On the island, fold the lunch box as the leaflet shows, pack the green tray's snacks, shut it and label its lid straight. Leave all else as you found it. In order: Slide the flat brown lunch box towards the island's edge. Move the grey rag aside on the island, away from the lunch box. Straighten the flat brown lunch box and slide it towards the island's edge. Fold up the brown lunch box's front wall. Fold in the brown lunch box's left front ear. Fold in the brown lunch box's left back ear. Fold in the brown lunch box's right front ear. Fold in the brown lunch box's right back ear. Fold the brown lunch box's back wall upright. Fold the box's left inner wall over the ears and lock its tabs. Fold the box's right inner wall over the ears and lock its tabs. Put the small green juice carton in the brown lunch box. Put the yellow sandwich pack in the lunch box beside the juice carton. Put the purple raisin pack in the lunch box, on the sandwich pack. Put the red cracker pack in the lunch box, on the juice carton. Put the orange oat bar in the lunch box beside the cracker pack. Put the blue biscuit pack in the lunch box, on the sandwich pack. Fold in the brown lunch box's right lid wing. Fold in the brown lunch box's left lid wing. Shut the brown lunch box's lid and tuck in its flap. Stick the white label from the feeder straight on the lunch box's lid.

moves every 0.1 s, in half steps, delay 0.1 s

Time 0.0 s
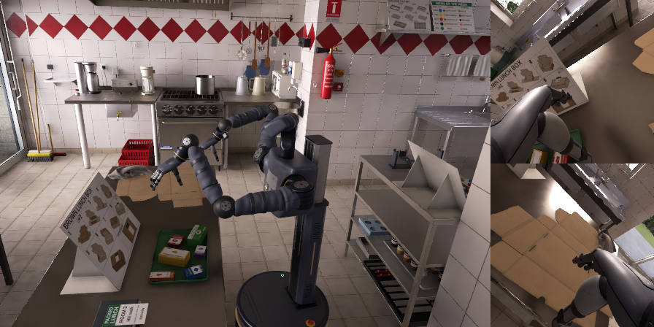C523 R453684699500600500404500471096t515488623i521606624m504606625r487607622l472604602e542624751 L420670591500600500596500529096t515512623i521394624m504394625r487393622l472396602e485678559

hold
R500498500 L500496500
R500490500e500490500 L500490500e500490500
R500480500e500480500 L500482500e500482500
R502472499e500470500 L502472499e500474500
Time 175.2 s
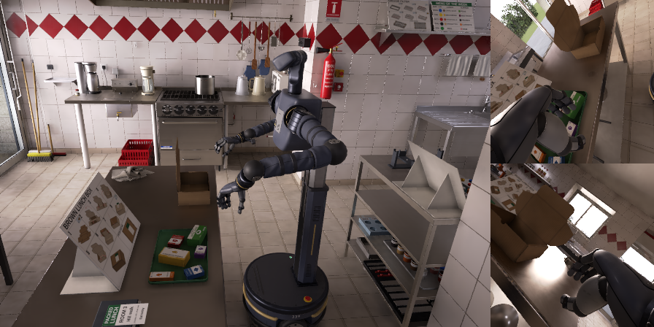C523 R471687739443578475431438462035t515522624i521572625m504572625r487572622l473574609e581647801 L497667536500600501576500435048t515485624i521421625m504421625r487421621l473419609e587610544

R521502527492522506500i500501500r500501500l499501500 L547482406500484500500t500502500i500498500m500498500r500498500l500499500e515512504
R521502527492522506500 L547482406500484500500l500499500
R520502525493518505500 L540484418499484498500
L523492452
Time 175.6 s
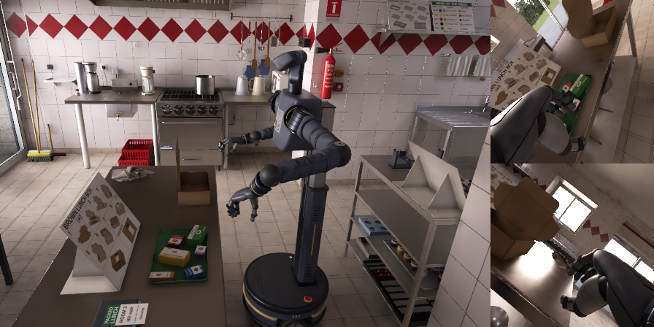C523 R476687745437575479429434477035t515522624i521573625m504572625r487573622l472575609e596651788 L507663517500600501584501445052t514487624i521420625m504419625r487419621l473417609e590612545

R501500504
hold
hold
hold
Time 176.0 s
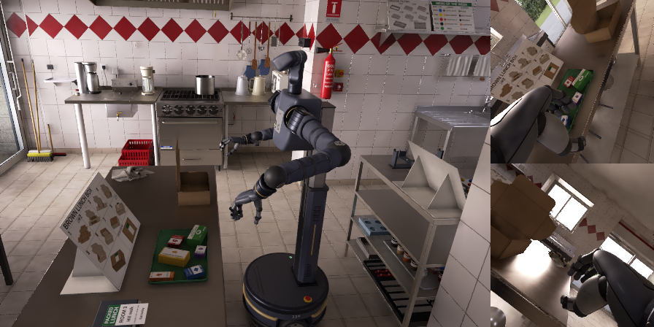C523 R476687746437575480429433477035t515522624i521573625m504572625r487573622l472575609e596652788 L508663515500600500584500446052t514487624i521420625m504419625r487419621l473417609e589611545

L502500499
R504498499 L502498499
R504496499 L503496500
hold
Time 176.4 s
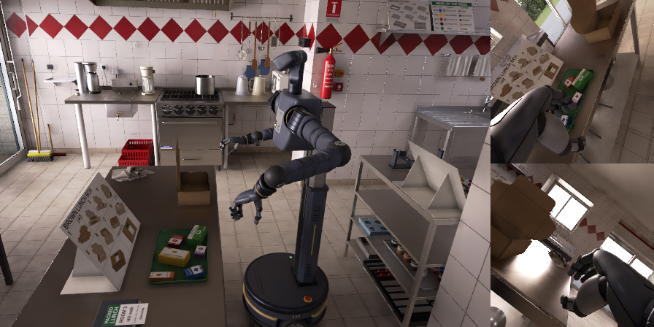C523 R476687745437575480429433477035t515522624i521573625m504572625r487573622l472575609e597651788 L508663515500600500584500446052t514487624i521420625m504419625r487419621l473417609e589611545

hold
hold
hold
B505500496
B518500485
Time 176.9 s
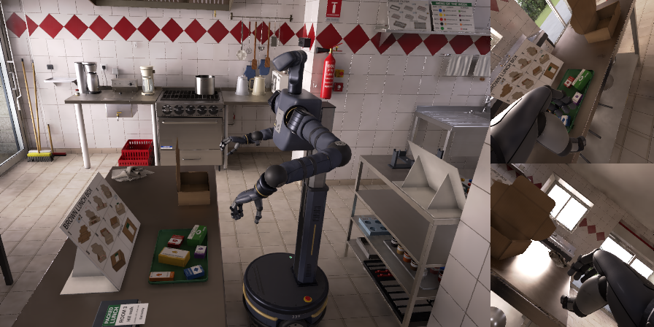C523 R476687745437575480429433477035t515522624i521573625m504572625r487573622l472575609e597651788 L508663515500600500584500446052t514487624i521420625m504419625r487419621l473417609e588611545

B534499471
R488506501500502500500 B546498461
R487506502 L480504502 B551498458
B548498461
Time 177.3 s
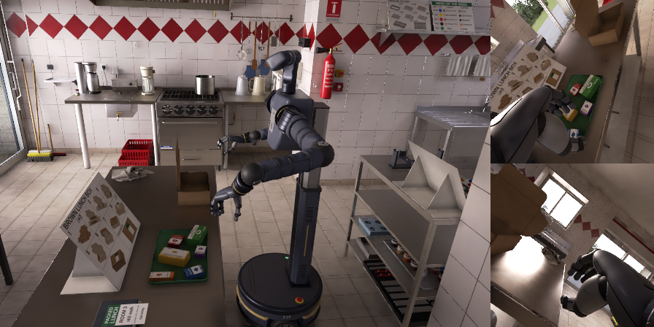C523 R467687753434574487427433485035t515522624i521573625m504572625r487573622l472575609e591652782 L478663521500600500579500438052t515487624i521420625m504419625r487419621l473417609e556611543

B538499468
B523499481
R512496499 L518496497500498503500
hold
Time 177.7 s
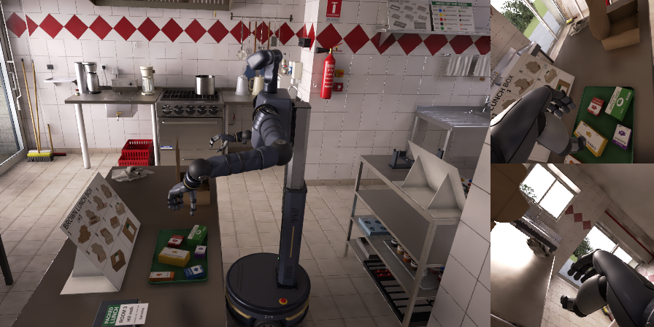C523 R458687761434575492426433491035t515522624i521573625m504572625r487573622l472575609e586651780 L449663528501600500573499432052t515487624i521420625m504419625r487419621l473417609e536611544

L509498496
hold
hold
hold
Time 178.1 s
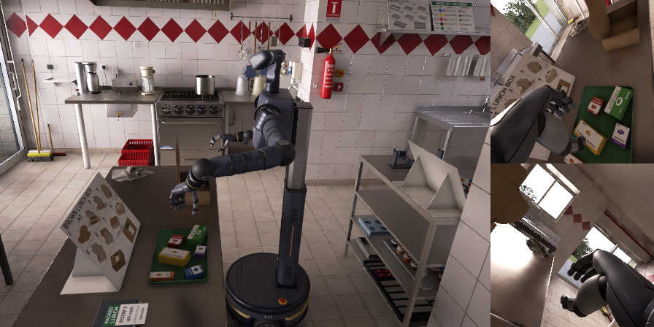C523 R460687760433574492426433490035t515522624i521573625m504572625r487573622l472575609e586652780 L452663527500600500574500433052t515487624i521420625m504419625r487419621l473417609e537612544

hold
hold
hold
hold
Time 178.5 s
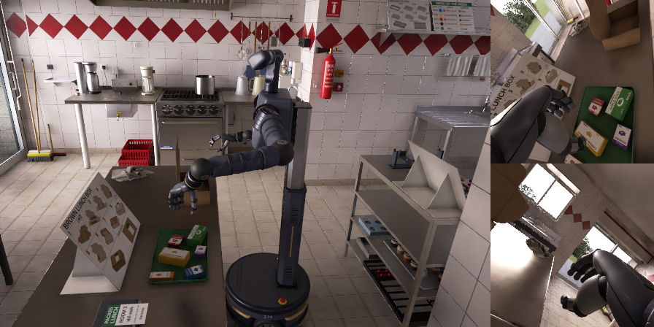C523 R460687760433574492426433490035t515522624i521573625m504572625r487573622l472575609e586652780 L452663528500600500574500433052t515487624i521420625m504419625r487419621l473417609e537612544

Li500499500
Lt500505501i500493501m500497500r500505499l500501500
Lt500514501i501486501m500489501r501522490l502515499
Lt501521499i502479499m501480500r502536471l505534487
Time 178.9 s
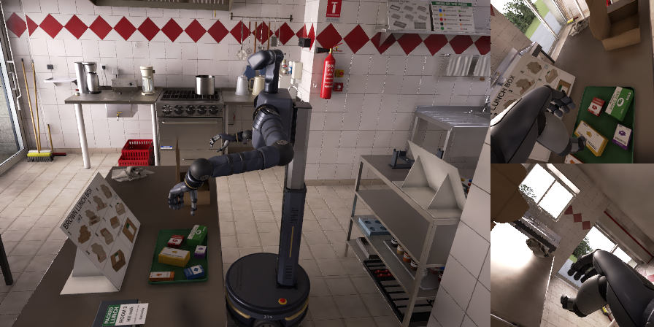C523 R459687760434574492426433490035t515522624i521573625m504572625r487573622l472575609e586652780 L451663528500600500574500433059t514490625i521415626m504417625r487423621l473418609e537612544

Lt501519498i502486499m502479500r502531455l506540465
Li501492499m502486499r502516459l503525455
Lt500505499i501496499l501508468
Ll500500486
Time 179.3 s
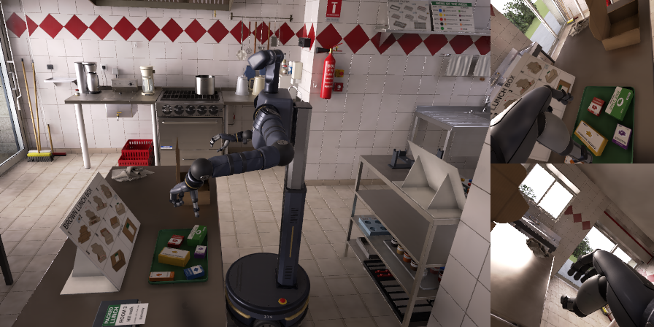C523 R459687760434574492426433490035t515522624i521573625m504572625r487573622l472575609e586652780 L452663528500600500574500433096t515512623i523396625m506395626r490460571l479462568e537612544

Lr500500498
L500498500500494500500t500499500i499500500m500501500r500500498l501500498
L503498500500478500500i500501500
L504498499500468500500t500496501i500503501m500503500
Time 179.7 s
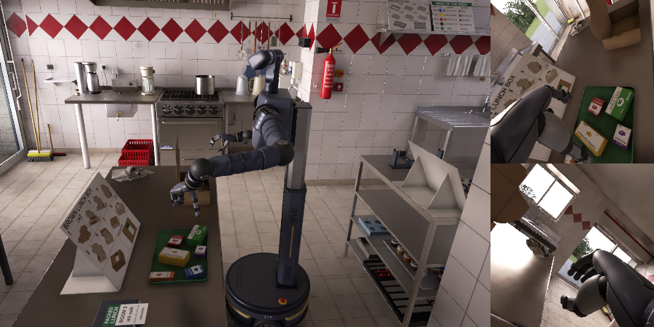C523 R459687760434574492426433490035t515522624i521573625m504572625r487573622l472575609e586652780 L451662527500600500577500436096t515511623i523395624m506394625r490460566l479461560e539612544

L506496501500464500500t500499500i500501500m500501500
L506496501500464500500m500501500
L504496499500464500500t500501500
L504496499500464500500t500500501i500501501m500501500e533510509
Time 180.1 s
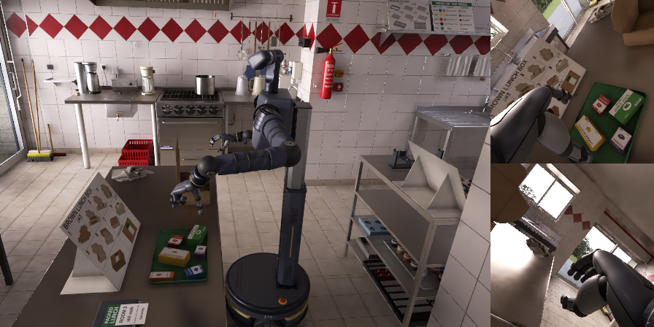C523 R460687760434574492426433490035t515522624i521573625m504572625r487573622l472575609e586652780 L453662528500600500591500458096t515510623i523397625m506396625r490460566l479461560e546613545

L504498499500464500500
L503498500500464500500t500498501m500502500
L506498501500464500500
L506496501498464501500t500497501i500501500m500501500
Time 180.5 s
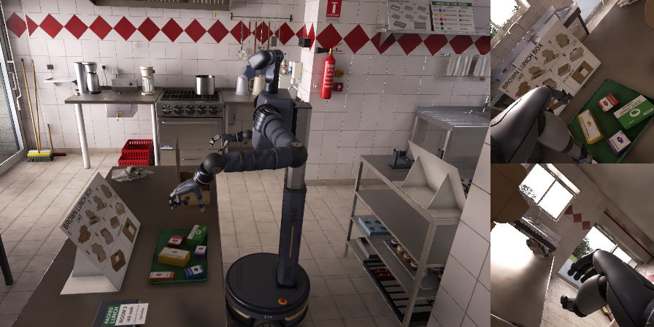C523 R460687760434574492426433490035t515522624i521573625m504572625r487573622l472575609e586652780 L453661527500600500599500484096t515509624i523398625m506397625r490460566l479461560e552613547

L504496499498464501500t500492502i500503501m500503501r500500499l500499498
L503496500500470500500t500498500i501500500m500501500r500499500l500499500
Lt500496501i500502501m500503500r500500499l500500499e504478499
L500500500500496500500t500494501i500504501m500504500r500500497l500500497e500462497
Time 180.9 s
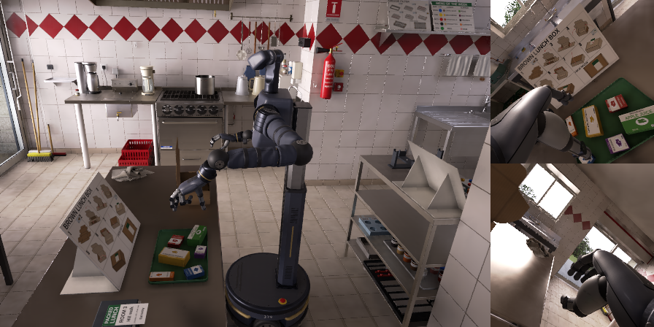C523 R460687760434574492426433490035t515522624i521573625m504572625r487573622l472575609e586652780 L454661527500600500600500508089t515504625i524400626m506400626r490460566l479461559e555611548

Lt500503499i500499499m500499500r500500501l500500501e500458497
Re499498498 Le497460500
Lr500500502l500500502e492460499
Le496458501
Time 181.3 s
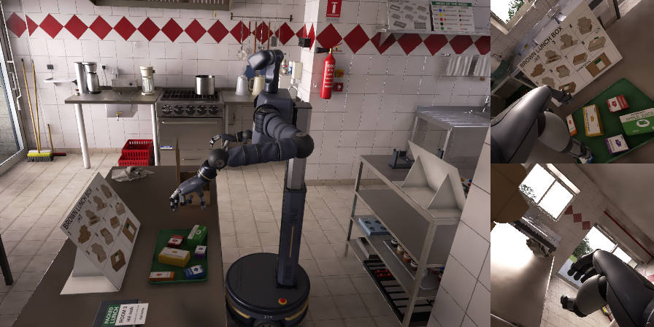C523 R459687760434574492426433490035t515522624i521573625m504572625r487573622l472575609e586652780 L454661527500600500600500508091t515506625i524400626m506400626r490460566l478461560e555602547

Lt500501500e490460500
Le491460501
Le492458503
Le490464502
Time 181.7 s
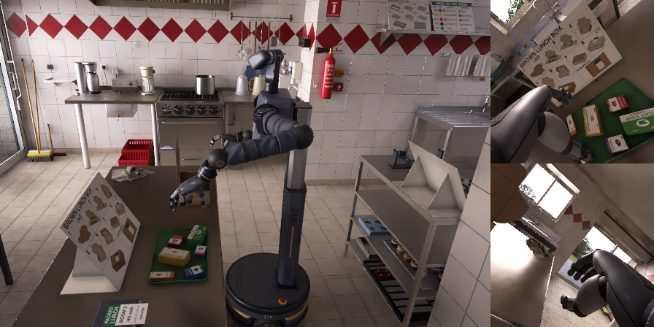C523 R460687760434574492426433490035t515522624i521573625m504572625r487573622l472575609e586652780 L454661527500600500600500508093t515508624i524399625m506399626r490460566l478461560e553595547

Le488462504
Le485464503
Le486464505
Le483466504
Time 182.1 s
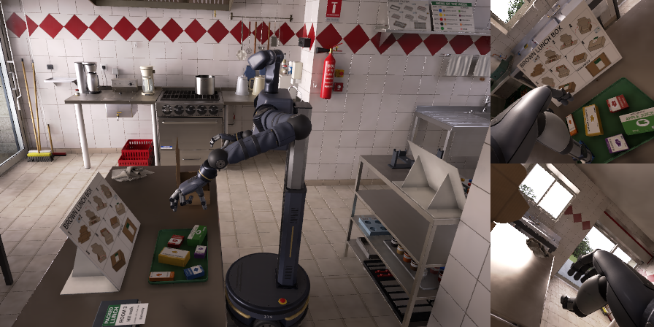C523 R460687760434574492426433490035t515522624i521573625m504572625r487573622l472575609e586652780 L454661527500600500600500508093t515507624i524399625m506399626r490460566l478461560e550585548

Le482464505
Le483464507
Le481464508
Le481466508
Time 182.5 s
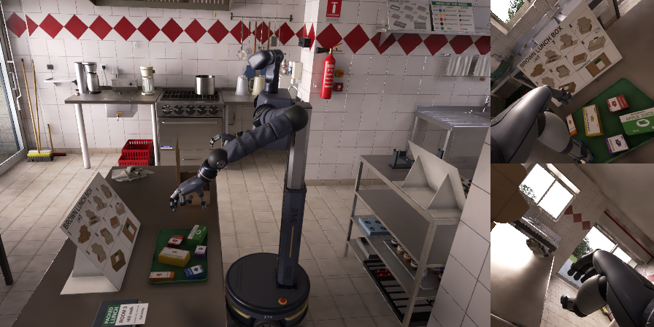C523 R459687760434574492426433490035t515522624i521573625m504572625r487573622l472575609e586652780 L454661527500600500600500508093t515507624i524399625m506399626r490460566l478461560e546577550

Le483472507
Le483474507
Le481474508
Le481476508
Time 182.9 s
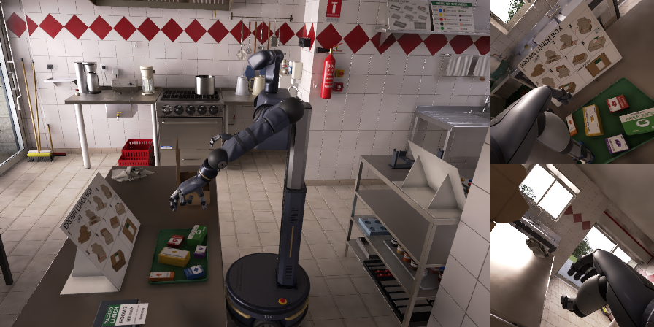C523 R460687760434574492426433490035t515522624i521573625m504572625r487573622l472575609e586652780 L454661527500600500600500508093t515507624i524399625m506399626r490460566l478461560e542571551

Le483478507
Le483480507
Le483482507
Le483482507
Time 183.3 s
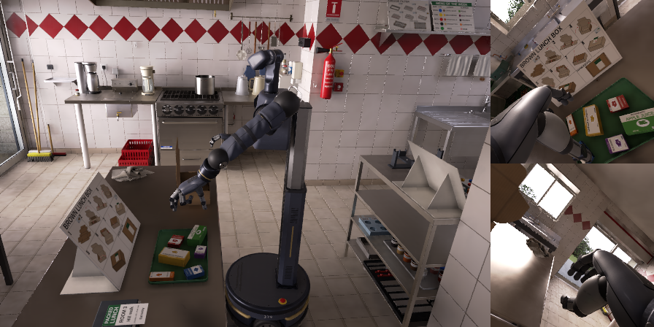C523 R460687760434574492426433490035t515522624i521573625m504572625r487573622l472575609e586652780 L454661528500600500600500508093t515507624i524399625m506399626r490460566l478461560e538567553

Le483482507
L500500500500498500500t500499500i500501500e483482507
L503498500500484500500m500501500e480474514
L504496499500470500500m500499500
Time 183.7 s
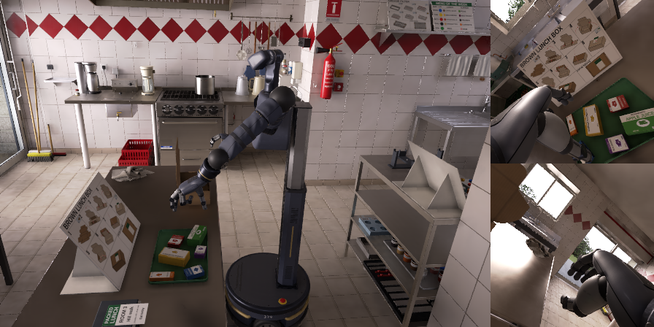C523 R460687760434574492426433490035t515522624i521573625m504572625r487573622l472575609e586652780 L454661527500600500599500510092t515507624i524400625m506399626r490460566l478461560e534562555

L504496499500466500500t500495501i500503501m500502500r500500499l501500499
L504496499500464500500t500499500i500501500m500499500r499500500l501500500
L504498499500464500500t500496501i500502500m500502500r500500499l500500499
L503498500500464500500t500500499m500502500r500500501l500500501
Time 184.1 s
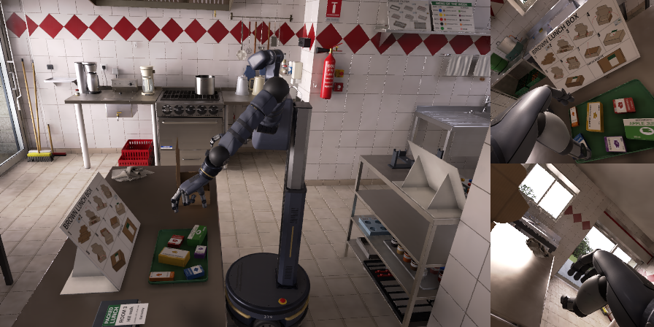C523 R460687760433574492426433490035t515522624i521573625m504572625r487573622l472575609e586652780 L455660527500600500593500536088t515504625i524402626m506400626r490460566l479461559e526554560

L504498502500464500500t500496501r501500500l501500500
L504496502500464500500t500500499m500502500r500500501l501500500
L504496499500464500500t500497500i500502500m500502500r500500499
L504496499500464500500t500501499i500501500m500502500r499500500
